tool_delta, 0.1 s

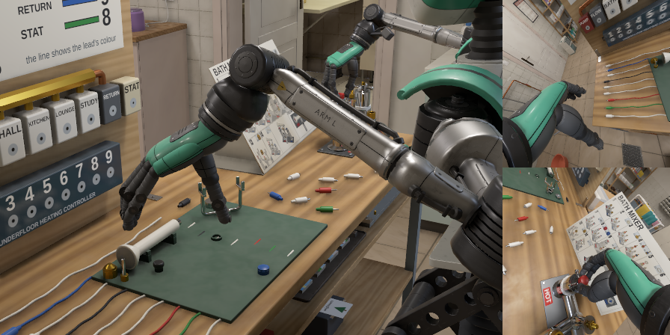R 241 483 1789, 1 100 0, -96 1 -29, 16, tips 16 31 124, 24 61 125, 6 63 125, -10 43 56, -22 42 51. L -96 375 793, -1 100 0, 100 1 -2, 96, tips 15 12 123, 21 -106 124, 4 -106 125, -13 -107 122, -28 -104 102. Base. Camera 648, 0 36 93, 100 0 0

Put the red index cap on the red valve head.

R500500500500500500502t500500500i500501500m501502500r500500500l501499501 L500500500 B500500500
